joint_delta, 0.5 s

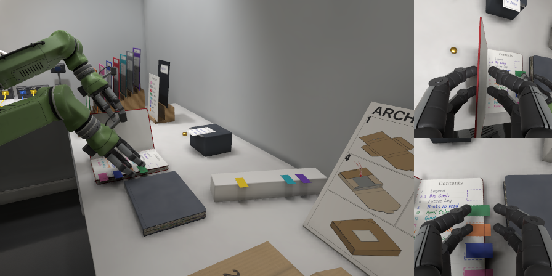R joints -27 -48 74 70 -6 -79 160, 494 -110 42, 62 -17 -76, -27 -96 -1, 34, tips 18 -25 147, 18 25 147, -18 25 147, -18 -25 146. L joints -5 -31 84 60 51 -104 120, 543 75 138, 40 -36 -84, -24 -93 28, 15, tips 18 15 147, 18 -15 146, -18 -15 146, -18 15 146. Torso joints 678. Base. Camera 170 -739 379, 65 67 -35, 72 -69 2

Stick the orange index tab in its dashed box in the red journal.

R502485523517518467494493t500504500i500496500m500496500r500504501 L500500500500500500500499t500500500i500501500m500500500r500500500 B500500500
